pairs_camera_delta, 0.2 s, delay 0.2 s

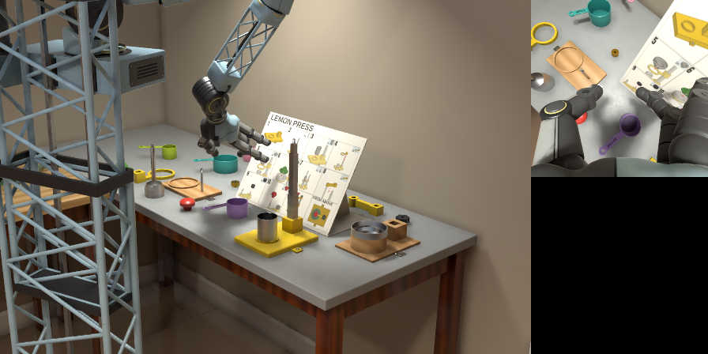R -118 -78 2322, 12 53 84, 99 3 -16, 57, tips 0 -41 175, 30 122 159, 0 39 178, -30 122 159. Base. Camera 851, 1 -95 -32

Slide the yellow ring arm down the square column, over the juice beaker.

position x=-66 y=-57 z=+59 rotation rx=-5.0 ry=-11.8 rz=-4.0 grip=+1 thumb thumb_x=+0 thumb_y=+0 thumb_z=+0 index index_x=+0 index_y=+3 index_z=-3 middle middle_x=+0 middle_y=+0 middle_z=+0 ring ring_x=+0 ring_y=+3 ring_z=-3 | base forward=+0 left=+0 turn_left=+0.0
